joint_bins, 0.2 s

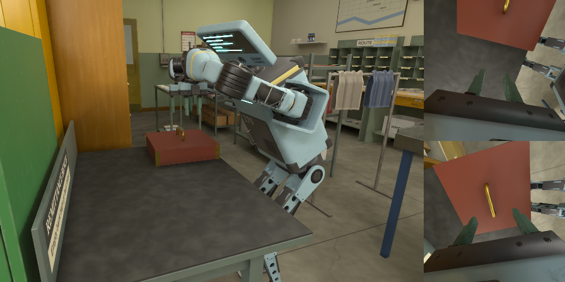R joints 133 44 -80 119 -71 102 -12, 412 -177 224, -2 1 -100, -100 0 2, 77. L joints 138 19 -82 103 110 -99 -2, 420 30 249, 0 0 -100, -100 0 0, 40. Torso joints 364. Base. Camera 750 1120 468, -34 -89 -29, -94 35 1

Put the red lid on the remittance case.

128 128 128 128 128 128 128 178 128 128 128 128 128 128 128 93 128 128 128 128
